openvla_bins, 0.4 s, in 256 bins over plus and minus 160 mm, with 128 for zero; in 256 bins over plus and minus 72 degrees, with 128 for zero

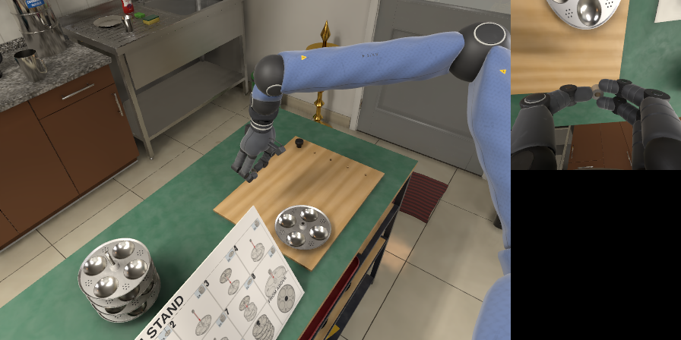R -6 7 1069, -12 69 71, -69 46 -56, 6, tips 0 -16 158, 15 13 160, -15 12 160. Base. Camera 894, -4 -73 -68

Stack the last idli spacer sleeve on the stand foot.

72 151 82 126 117 118 0 128 128 128 128 128 128 128 128 128 128 128 128
